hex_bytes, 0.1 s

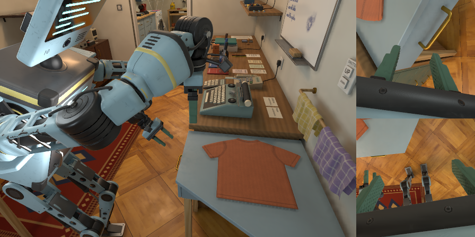R 33 304 523, 0 100 0, -7 0 -100, 110. L -81 673 831, 71 70 -10, -70 69 -16, 49. Base. Camera 1459, -2 55 84, 100 4 0

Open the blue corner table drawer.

80080080080080080000080E89988A88082E8978DF800800800
